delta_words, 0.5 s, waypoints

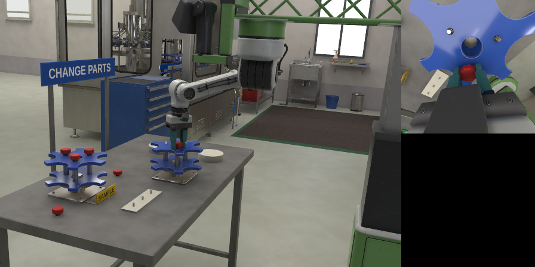R -68 447 1598, 0 100 0, 88 0 48, 33. Base. Camera 604, 1 24 97, 100 -5 0

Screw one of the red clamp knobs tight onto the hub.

R right 0 cw 63 tipleft 1 close 32 B500500500
